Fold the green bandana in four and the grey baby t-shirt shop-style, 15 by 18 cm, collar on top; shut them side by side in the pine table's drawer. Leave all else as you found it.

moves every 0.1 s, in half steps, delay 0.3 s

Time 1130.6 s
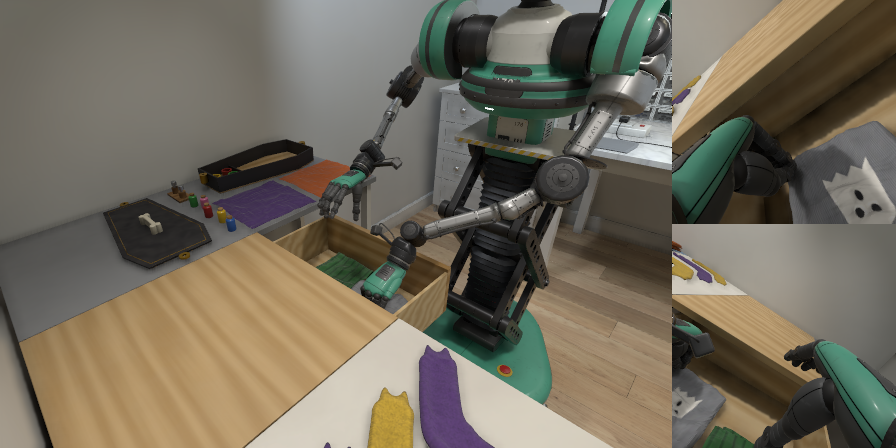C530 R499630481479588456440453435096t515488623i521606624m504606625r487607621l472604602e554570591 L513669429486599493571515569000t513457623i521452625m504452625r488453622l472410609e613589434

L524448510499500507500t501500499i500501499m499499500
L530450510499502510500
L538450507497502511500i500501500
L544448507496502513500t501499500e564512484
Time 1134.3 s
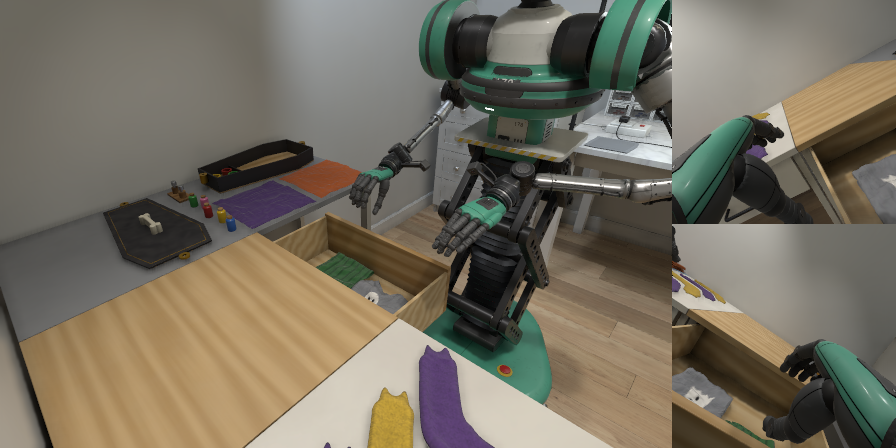C530 R517629492465578448448437442059t515510624i521584625m504585625r487586621l473585610e601572583 L557622426452586483563547561096t515512623i521396625m504394625r488393622l472396602e674583414

R537524517492500509500t500504500i500495500m500495500r500495500l500497500e531492477 L517490500499500501500
R535528515492500509500t500504500i500495500m500495500r500495500l500496500e520496480 L518490498
R533530513494502509500t500504500i500495500m500495500r500495500e511500486 L518490501499500501500
R528532508494502509500t500504500i500495500m500495500r500495500l500497500e503506489 L518490501
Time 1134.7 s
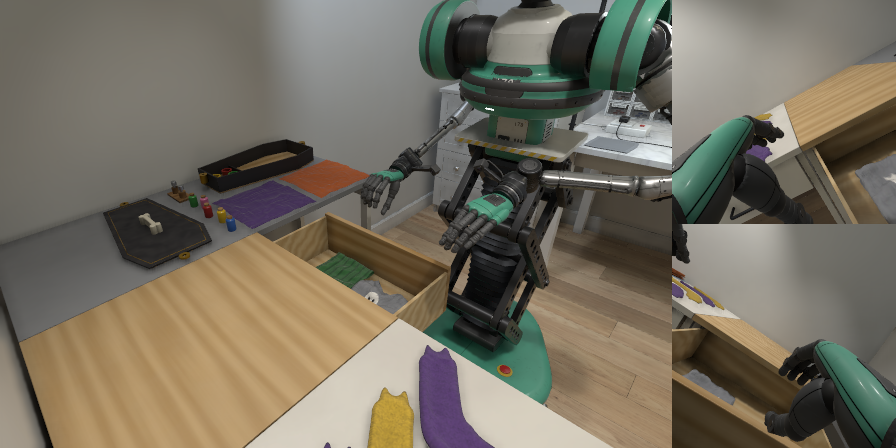C530 R525632495460573444451432445048t515515624i521577625m504579625r487579621l473581609e614571574 L560620426452586483563548561096t515512623i521396625m504394625r488393622l472396602e677581413

R524532504493500507500t500504500i500495500m500495500r500495500l500496500e496512493 L517490500499500501500
R518530501493500507500t500504500i500495500m500495500r500495500e490514496 L516488498499500501500
R513532499496502507500t500504500i500495500m500495500r500495500l500496500e486518497 L517490500499500501500
R510534496496502507500t500504500i500495500m500495500r500495500l500496500e483520497 L517490500499500501500
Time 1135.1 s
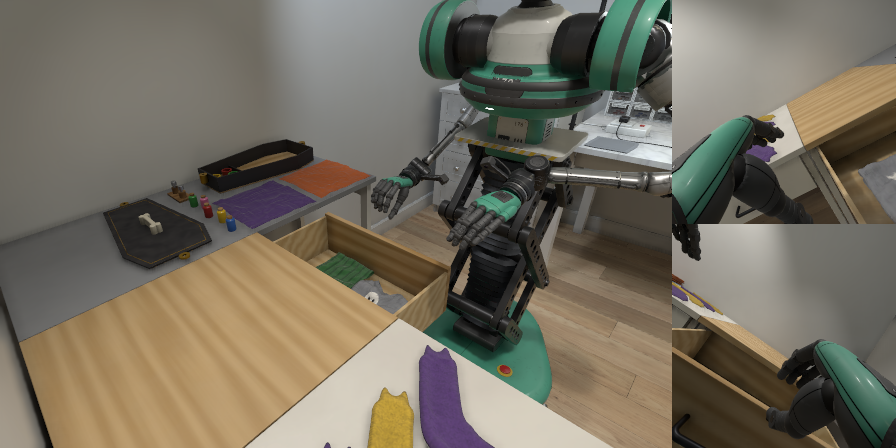C530 R531638498455567442455426449037t515520624i521571625m504573625r488573621l473577609e617571571 L564618426451585482563549561096t515512623i521396625m504394625r488393622l472396602e680579413

R508536494494502506500t500504500i500495500m500495500r500495500l500496500e480522494 L517490500497500503500
R508538494496502504500t500504500i500495500m500495500r500495500l500495500e477524494 L517490500
R508538494497504506500t500504500i500495500m500495500r500495500l500495500e476524496 L517488500499500501500
R507538496497504506500t500504500i500495500m500495500r500495500l500495500e475524495 L517490500
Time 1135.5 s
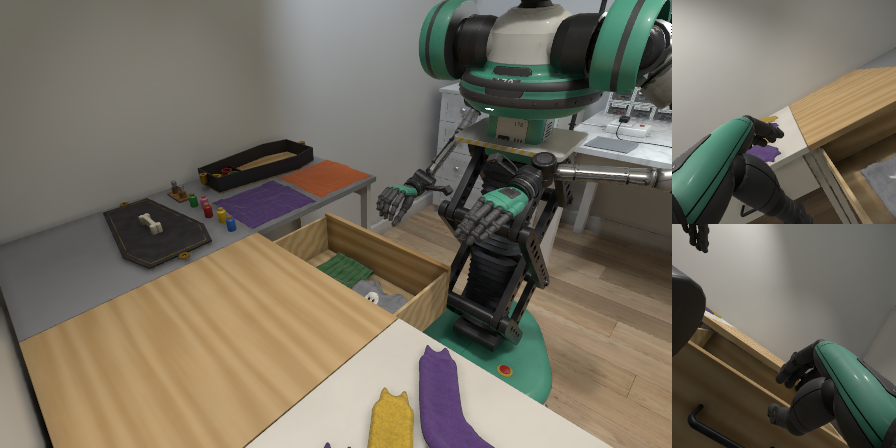C530 R534644498451562439459422453026t515525624i521565625m504566625r488566621l473572609e614574570 L568616426450584481562550560096t515512623i521396625m504394625r488393622l472396602e683576411

R504534496496502504500t500505500i500494500m500495500r500495500l500495500e475524495 L516490498499500501500
R503530494496502504500t500505500i500494500m500495500r500495500l500494500e476522493 L514490500497500503500
R500528494497502503500t500505500i500494500m500495500r500495500l500494500e477522492 L516492501
R496522490497502503500t500505500m500495500r500495500l500494500e479518490 L516490501
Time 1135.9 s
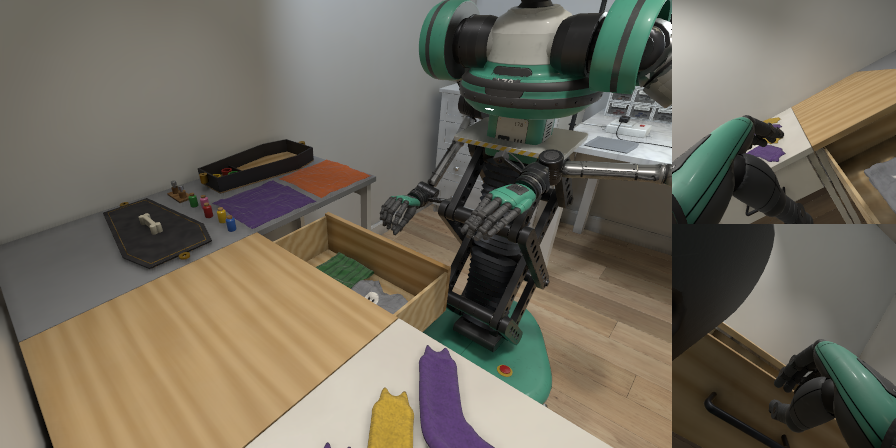C530 R536652497447559439461419456015t515529624i521558626m504560625r488560622l472566610e610579569 L571613426449584480561552560096t515512623i521396625m504394625r488393622l472396602e686573411

R490520487499502501500t500505500m500495500r500495500l500494500e479518490 L514492500499500501500
R487516485t500505500r500497500l500494500e480518492 L513494499
R486512483500502500500t500505500e482514493 L511496500
R489506486e483510497 L508496500
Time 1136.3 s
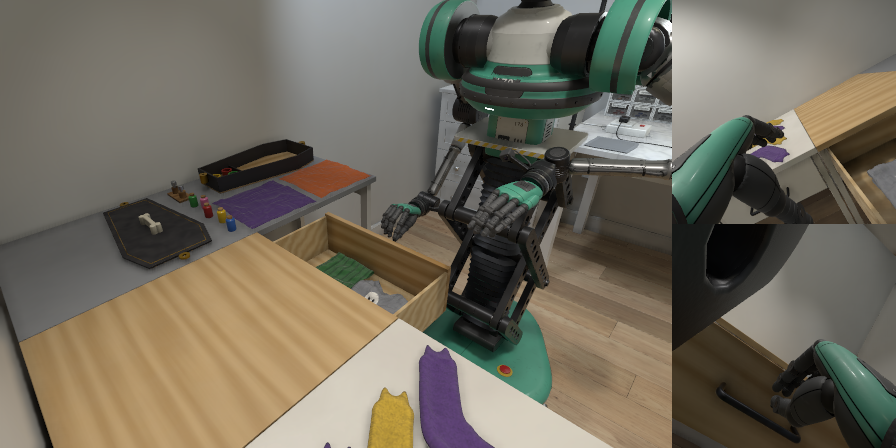C530 R536657495445556438462417459002t515535624i521552626m504554626r487554622l472559610e605583567 L574611426448583479561553559096t515512623i521396625m504394625r488393622l472396602e688570410

R493504490t501511496i500494497m500497498e486508500 L506496500499500501500
R496502496500500500500t502519492i499489495m500495497e492504503
R499500499t503525488i499485493m500494496 L501500501
Rt502518492i499488495m500496498
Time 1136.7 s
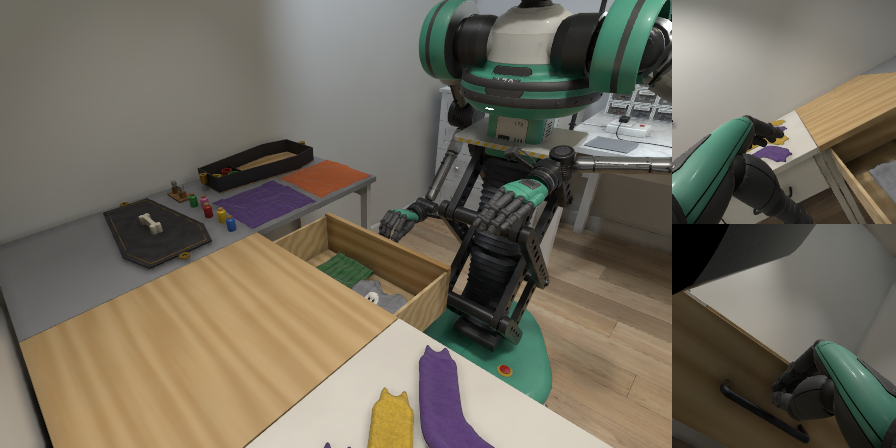C530 R533660492443555438462416460000t515540625i521552626m504550626r487551622l472553610e601586565 L576610426447582478560554559096t515512623i521396625m504394625r488393622l472396602e690567409

Rt501508497i498493497m500498499
R500500500t500497501i497499500m500501501
hold
Rt501498500i500498499
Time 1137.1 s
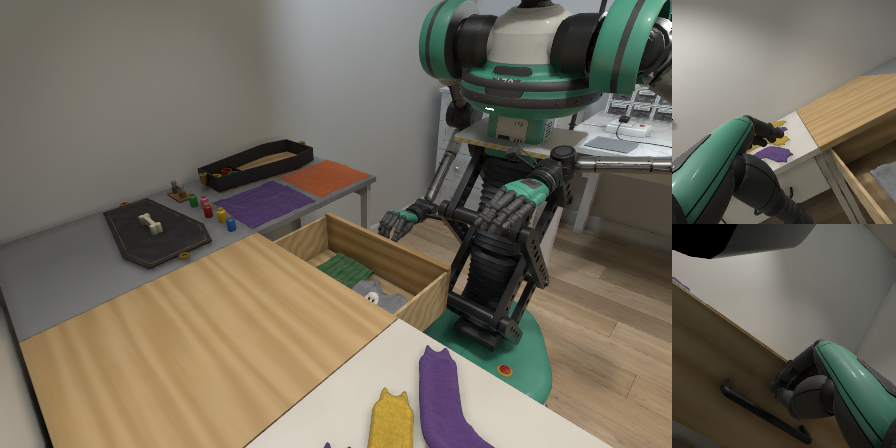C530 R533660491443555438462416460000t515547622i524549625m504549624r487551622l472553610e600587566 L577610426447582478560555558096t515512623i521396625m504394625r488393622l472396602e690567409

hold
hold
hold
hold
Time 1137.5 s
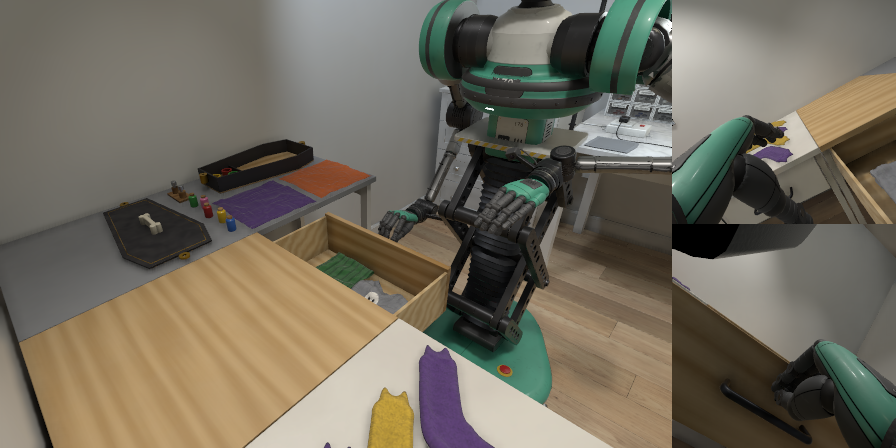C530 R533660491443555438462416460000t514543623i522551626m504550625r487551622l472553610e600587566 L577610426447582478560555558096t515512623i521396625m504394625r488393622l472396602e690567409

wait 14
Rt500499500
hold
hold
hold
hold
hold
hold
hold
hold
hold
hold
hold
hold
Rt501500500
hold
hold
hold
R499500499
R497500497e490502504
R494500494e487504507
R491500494e484504507
R491500492e484506504
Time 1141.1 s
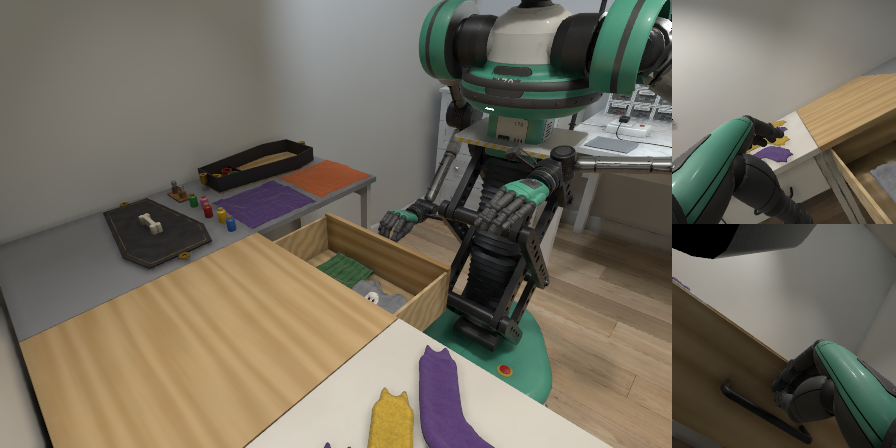C530 R532660491443555438462416460000t514542623i522551625m504549625r487551622l472553610e600587566 L577610426447582478560555558096t515512623i521396625m504394625r488393622l472396602e690567409

R489498489t500501500e483504503
R487500487e484506502
R484500487e483508500
R486502486499502501500e483510497
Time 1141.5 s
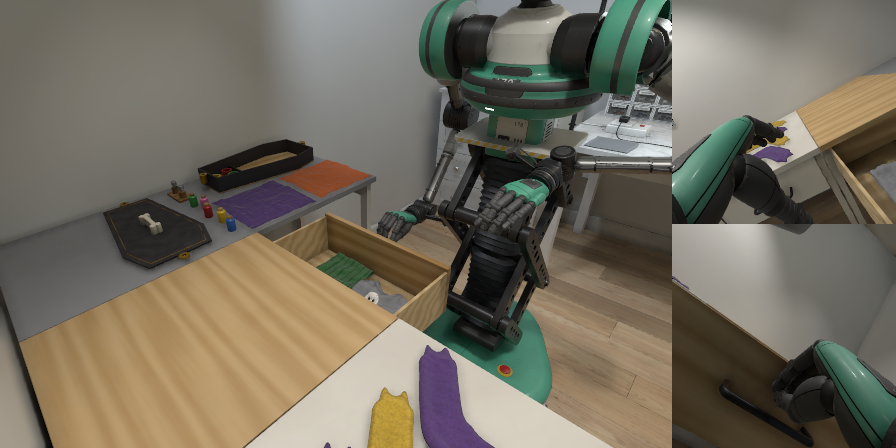C530 R531660490443555438463416460000t514542623i522551625m504549625r487551622l472553610e597587567 L577610426447582478560555558096t515512623i521396625m504394625r488393622l472396602e690567409

R483500483e482510496
R480500480e479512493
R474500475499500501500e476514490
R472502472t501501499m500501500e470514490
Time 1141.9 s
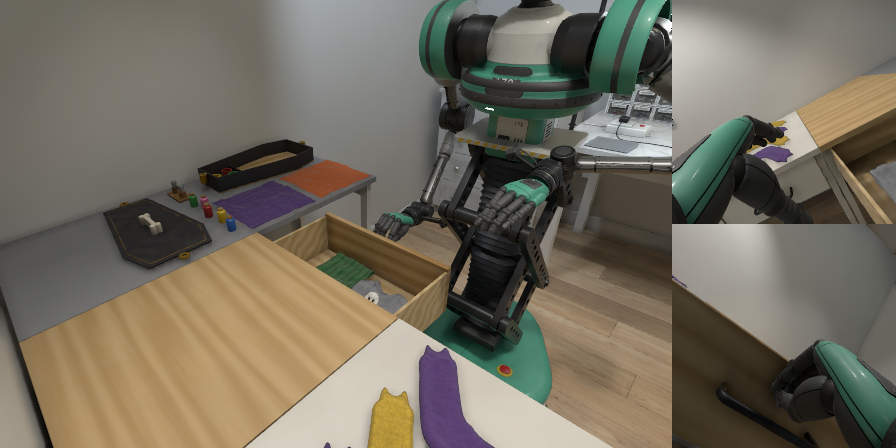C530 R529660488443554438462416461000t514542623i522550625m504549625r487551622l472553610e594589567 L577610426447582478560555558096t515512623i521396625m504394625r488393622l472396602e690567409

R469502472499502501500e465516490
R467502471500502503500e462514490
R467502471t500501500e463516489
R466500469499500501500i500501501e462514488 L499500499
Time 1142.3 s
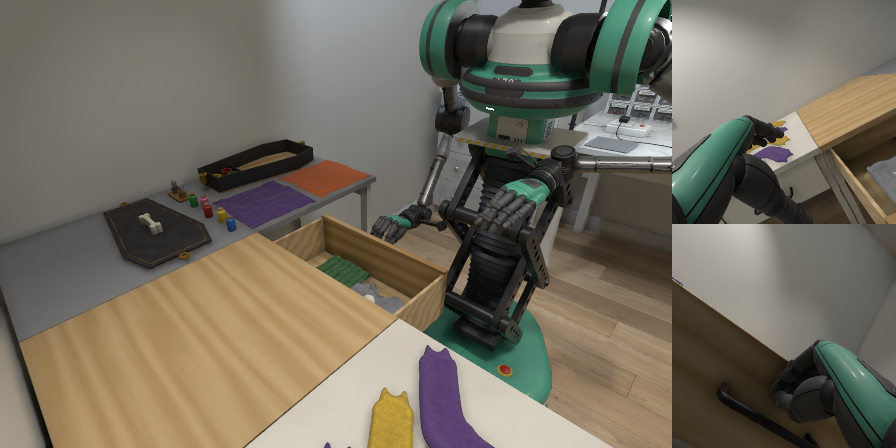C530 R525660484442553438463415462000t514542623i522549625m504548624r487551622l472553610e590591566 L577610426447582478560555558096t515512623i521396625m504394625r488393622l472396602e690567409

R464502468e462514485
R464502468499502501500e466514480
R464502468499502501500t501501499e474516475
R464500468499502501500
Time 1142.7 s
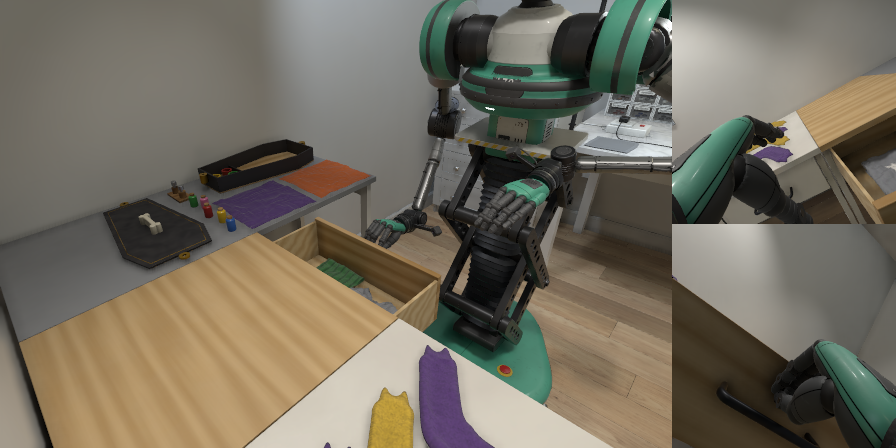C530 R520661479441552438464415462000t514541623i522549625m504548624r487551622l472553610e583593565 L577610426447582478560555558096t515512623i521396625m504394625r488393622l472396602e690567409

R463500466499502501500
R463500466499502501500i501503501
R464500468499502501500t500501500
R464502468499502501500
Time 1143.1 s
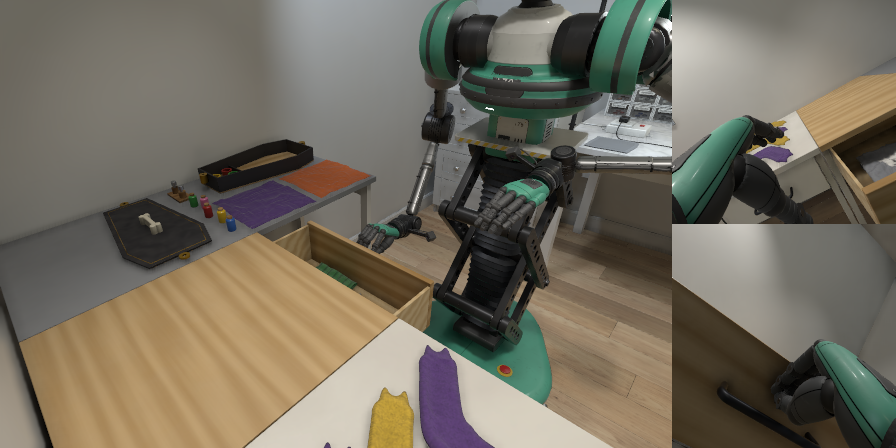C530 R514661473440551438465414464000t513540623i522548625m504549624r487551622l472553610e578596561 L577610426447582478560555558096t515512623i521396625m504394625r488393622l472396602e690567409

R466502469
R466502469499500501500
R466500469499502501500
R464500468499502501500
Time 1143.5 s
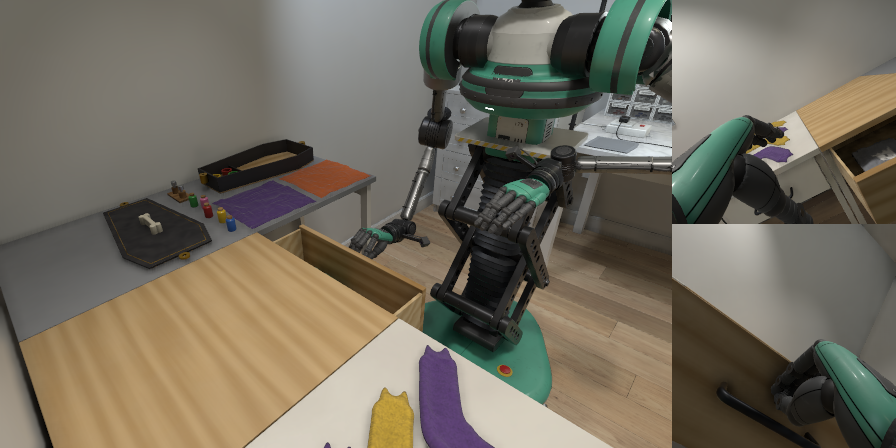C530 R508661468439549438465413465000t513540623i522547625m504549624r487551622l472553610e575598555 L577610426447582478560555558096t515512623i521396625m504394625r488393622l472396602e690567409

R464502468499502501500
R464502468
R464502468499502501500
R464502468497502503500
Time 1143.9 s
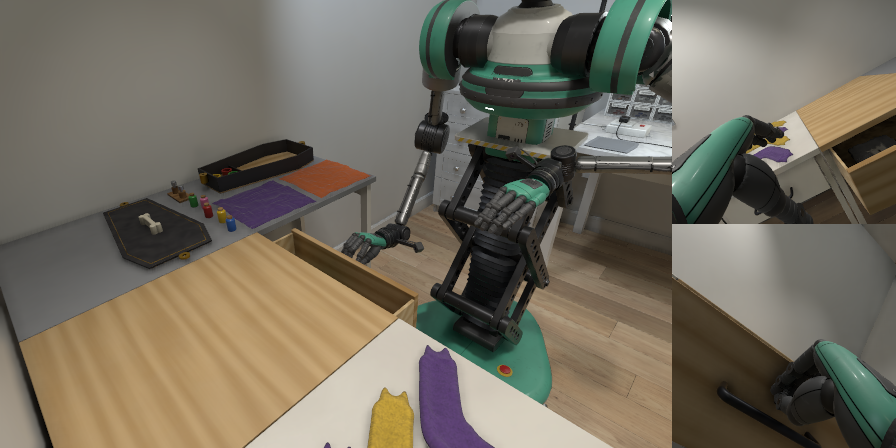C530 R503661462438548438466412466000t513540623i522547625m504549624r487551622l472553610e571600550 L577610426447582478560555558096t515512623i521396625m504394625r488393622l472396602e690567409

R464502468
R466502469
R469500469499500501500
R470500470
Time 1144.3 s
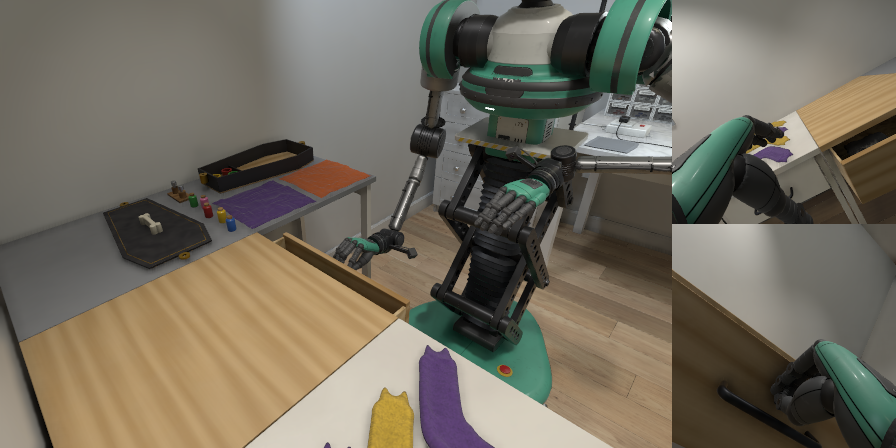C530 R497661457437546438467411467000t513540623i522547625m504549624r487551622l472553610e566601543 L577610426447582478560555558096t515512623i521396625m504394625r488393622l472396602e690567409

R470500470499502501500
R472500475499502501500
R474500478
R476500479
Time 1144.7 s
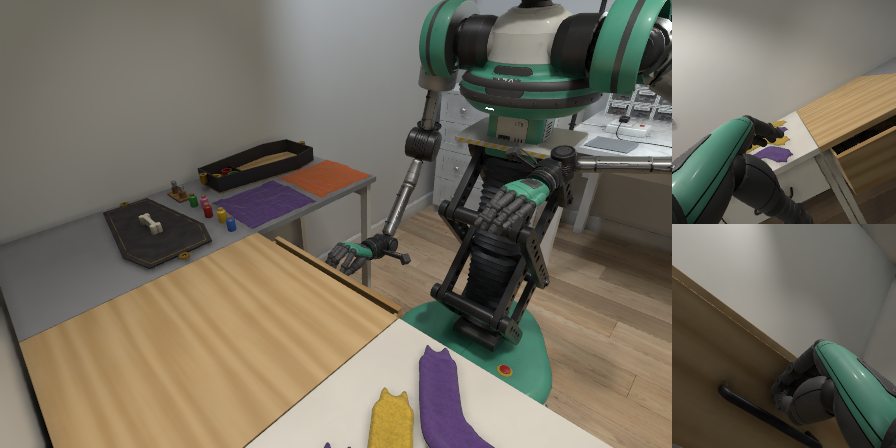C530 R492661452437545437468411468000t513540623i522547625m504549624r487551622l472553610e561601536 L577610426447582478560555558096t515512623i521396625m504394625r488393622l472396602e690567409

R477500480499500501500
R479500482
R480500483
R481500482
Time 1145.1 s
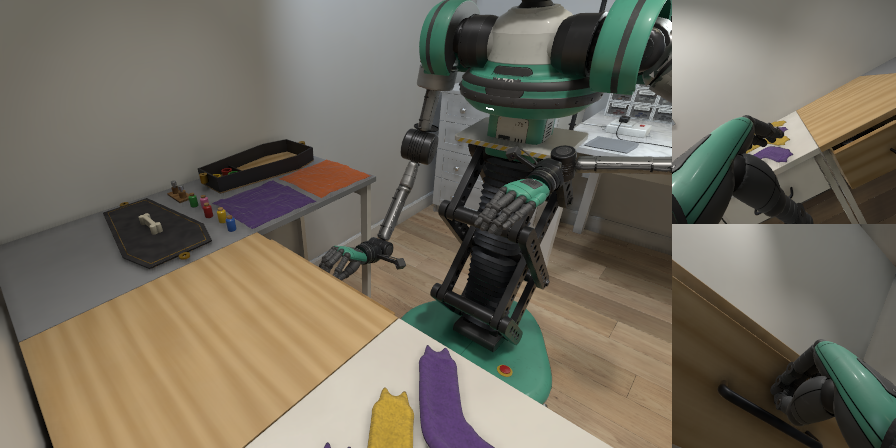C530 R487661447436544437468410469000t513540623i522547625m504549624r487551622l472553610e557600530 L577610426447582478560555558096t515512623i521396625m504394625r488393622l472396602e690567409

R482500485499502501500
R484500487
R486500489
R490498490
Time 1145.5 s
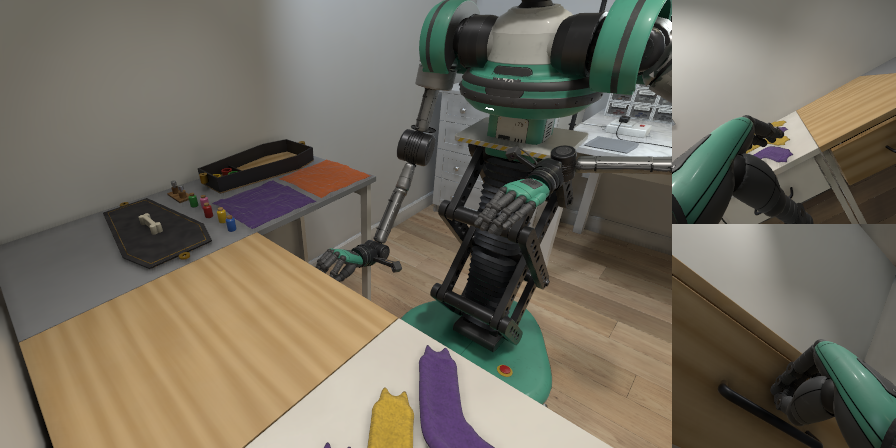C530 R485662445436543437469410470000t513540623i522547625m504549625r487551622l472553610e554599525 L577610426447582478560555558096t515512623i521396625m504394625r488393622l472396602e690567409

R491498492
hold
hold
hold
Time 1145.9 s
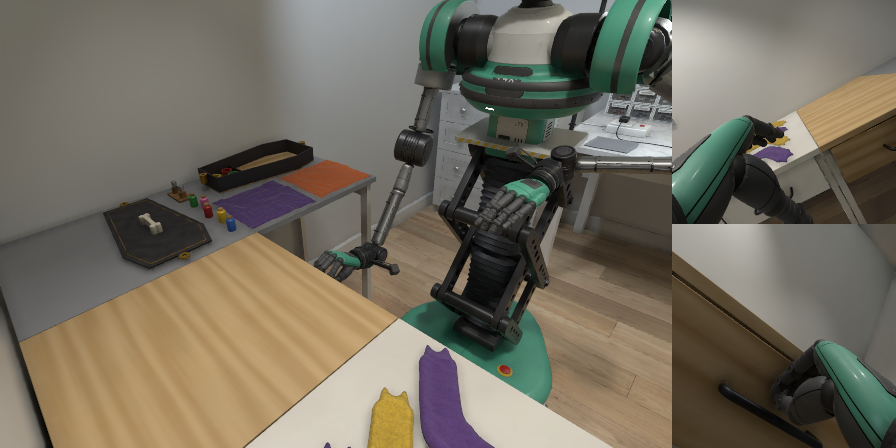C530 R483662443435542437470409470000t513540623i522547624m504549625r487551622l472553610e551598520 L577610426447582478560555558096t515512623i521396625m504394625r488393622l472396602e690567409

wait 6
Ri501504501
hold
hold
hold
hold
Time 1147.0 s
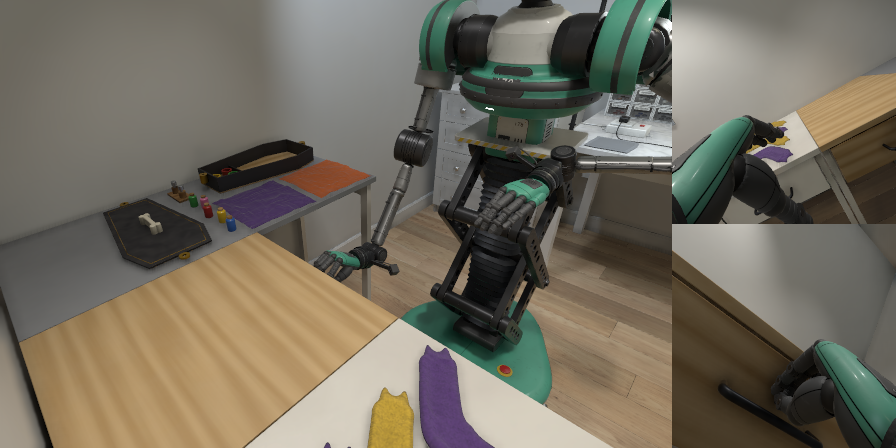C530 R482662443435543437470410470000t513540623i522547624m504549624r487551622l472553610e551597520 L577610426447582478560555558096t515512623i521396625m504394625r488393622l472396602e690567409

hold
hold
hold
hold
hold
hold
hold
hold
hold
Rt501502499i500503501
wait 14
Ri501503501
hold
Rt501501500
hold
hold
hold
hold
hold
hold
hold
R494500494
R493500493
R491500492
R490498490
R490498490
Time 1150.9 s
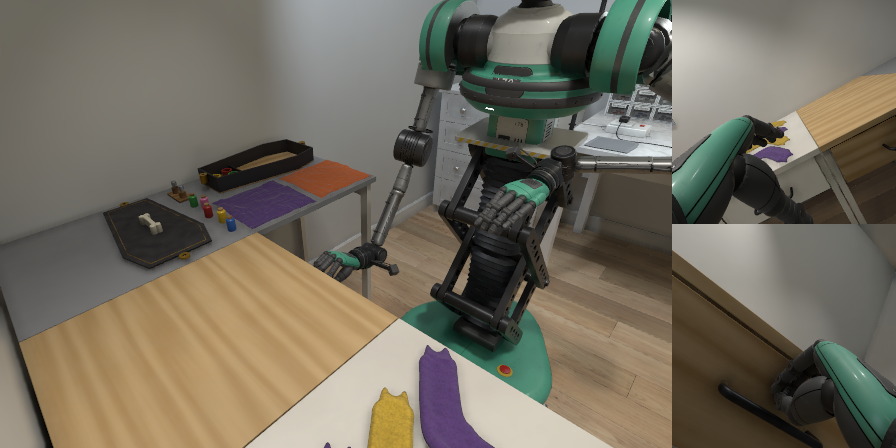C530 R482662443435542437470409470000t513540623i522548624m504549624r487551622l472553610e551597519 L577610426447582478560555558096t515512623i521396625m504394625r488393622l472396602e690567409

R490498490
R490498490
R491498492t501502500
R493498493
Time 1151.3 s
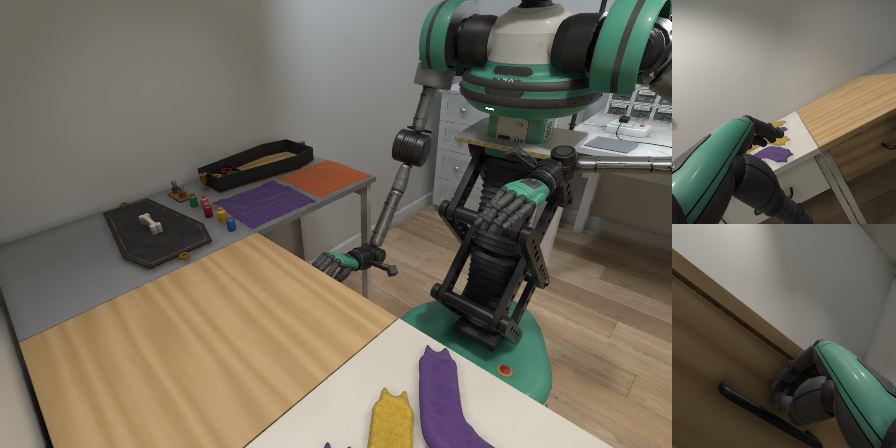C530 R481662442435543437470409470000t513540623i522548624m504549624r487551622l472553610e549596517 L577610426447582478560555558096t515512623i521396625m504394625r488393622l472396602e690567409

hold
Rt501502499
hold
hold
